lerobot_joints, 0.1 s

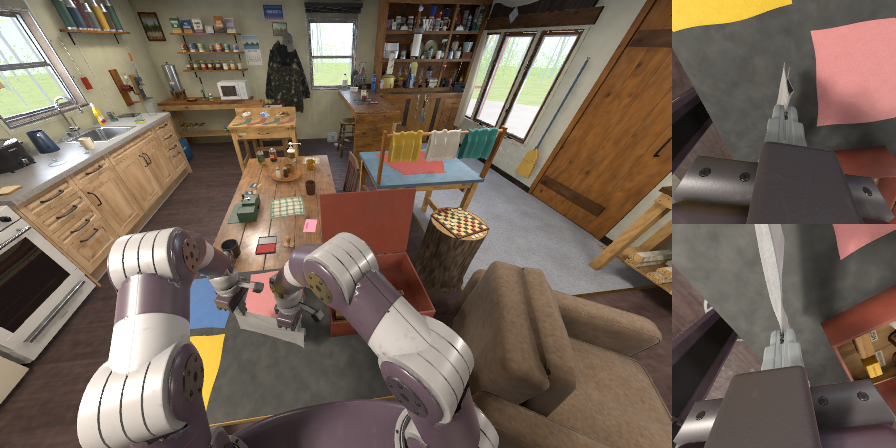R joints -39 29 25 91 0 34 -30, 379 72 205, 0 0 -100, 93 -36 0, 3. L joints 9 29 23 96 0 33 61, 453 249 208, -1 0 -100, 93 -35 -1, 2. Torso joints 808. Base. Camera 28 -9 894, 77 -10 -63, -13 -99 0
{"right_j1.pos": -39.2, "right_j2.pos": 29.4, "right_j3.pos": 25.2, "right_j4.pos": 90.9, "right_j5.pos": 0.4, "right_j6.pos": 34.5, "right_j7.pos": -29.9, "right_grip.pos": 3, "left_j1.pos": 8.5, "left_j2.pos": 28.6, "left_j3.pos": 23.1, "left_j4.pos": 95.6, "left_j5.pos": -0.3, "left_j6.pos": 33.2, "left_j7.pos": 60.9, "left_grip.pos": 3, "t1.pos": 807.6, "forward.pos": 0.0, "left.pos": 0.0, "turn_left.pos": 0.0}

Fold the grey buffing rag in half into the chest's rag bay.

{"right_j1.pos": -38.2, "right_j2.pos": 28.5, "right_j3.pos": 24.2, "right_j4.pos": 90.7, "right_j5.pos": 0.4, "right_j6.pos": 36.7, "right_j7.pos": -25.4, "right_grip.pos": 5, "left_j1.pos": 6.5, "left_j2.pos": 30.5, "left_j3.pos": 20.7, "left_j4.pos": 91.5, "left_j5.pos": 0.0, "left_j6.pos": 37.4, "left_j7.pos": 57.2, "left_grip.pos": 0, "t1.pos": 807.6, "forward.pos": 0.0, "left.pos": 0.0, "turn_left.pos": 0.0}
